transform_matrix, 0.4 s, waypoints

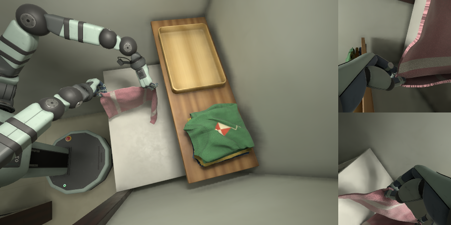R 418 209 290, 28 -2 -96, 4 100 0, 0, tips 12 30 105, 15 42 105, 2 39 106, -11 38 102. L 646 231 288, 52 3 -85, -6 100 0, 0, tips 16 -31 105, 23 -41 105, 3 -38 104, -10 -38 102. Base. Camera 617 -123 965, 13 31 -94, 99 -11 10
right matrix: -0.959 0.039 0.279 0.418 0.036 0.999 -0.015 0.209 -0.280 -0.004 -0.960 0.290; gripper: 0.000; thumb: 0.012 0.030 0.105; index: 0.015 0.042 0.105; middle: 0.002 0.039 0.106; ring: -0.011 0.038 0.102
left matrix: -0.853 -0.061 0.518 0.646 -0.052 0.998 0.032 0.231 -0.519 0.000 -0.855 0.288; gripper: 0.000; thumb: 0.016 -0.031 0.105; index: 0.023 -0.041 0.105; middle: 0.003 -0.038 0.104; ring: -0.010 -0.038 0.102
base: 0.000 0.000 0.000

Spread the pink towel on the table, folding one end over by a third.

right matrix: -0.959 0.039 0.280 0.418 0.036 0.999 -0.015 0.208 -0.280 -0.004 -0.960 0.289; thumb: 0.015 0.053 0.096; index: 0.016 0.029 0.100; middle: 0.004 0.032 0.102; ring: -0.011 0.039 0.102
left matrix: -0.854 -0.061 0.517 0.645 -0.051 0.998 0.032 0.230 -0.518 0.001 -0.855 0.288; thumb: 0.015 -0.051 0.096; index: 0.016 -0.029 0.100; middle: 0.004 -0.035 0.102
